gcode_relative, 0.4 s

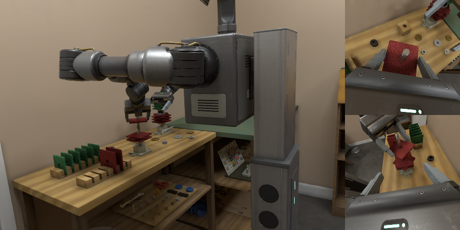R 521 -168 191, -1 87 -50, 100 1 0, 110. L 519 -34 172, 50 -50 -71, -71 -71 0, 86. Base. Camera -313 910 418, 55 -82 -19, -84 -55 -6

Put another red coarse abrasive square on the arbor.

T2 G91 G1 X0.0 Y0.0 Z-31.2 A0.0 B0.0 C0.0 S85.0
